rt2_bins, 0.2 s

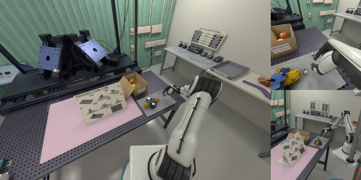R 716 -191 88, 7 56 -82, 98 -21 -6, 6, tips 22 45 175, 23 84 177, 9 62 103, -14 57 92, -30 56 83. Base. Camera 24 153 848, 71 -2 -71, -3 -100 0

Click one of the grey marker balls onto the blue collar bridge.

0 127 129 126 128 128 128 228 128 124 129 127 133 129 128 128 130 128 128 130 128 128 129 128 128 128
